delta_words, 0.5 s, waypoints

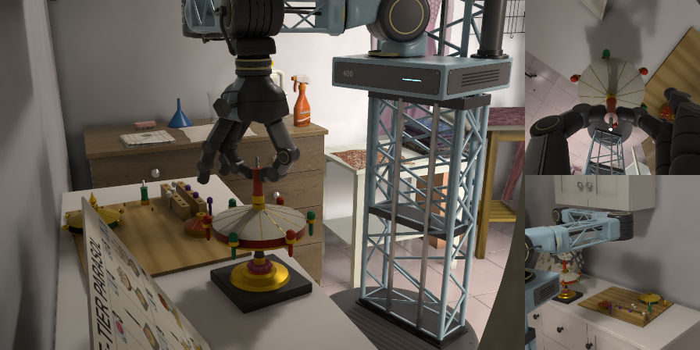R -16 272 849, 0 100 0, -82 0 57, 11, tips 0 -20 157, 30 95 176, 0 14 159, -30 95 176. Base. Camera 1283, -1 30 95, 100 2 0

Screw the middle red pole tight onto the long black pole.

R up 4 away 2 cw 17 close 11t500504498i500500500m500492496r500500500 B500500500
